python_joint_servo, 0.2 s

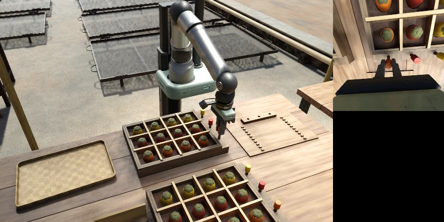R joints 31 38 34 94 -24 56 103, 589 -65 85, 1 0 -100, -100 2 -1, 18. Torso joints 467. Base. Camera 1298 -570 802, -75 29 -59, 36 93 -1
arm.servo_j([0.535, 0.657, 0.594, 1.633, -0.425, 0.978, 1.790])
arm.gripper.move(0.018)
torso.move(0.467)
base.move(0.000, 0.000, 0.000)

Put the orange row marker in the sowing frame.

arm.servo_j([0.527, 0.672, 0.581, 1.643, -0.434, 0.951, 1.797])
arm.gripper.move(0.012)
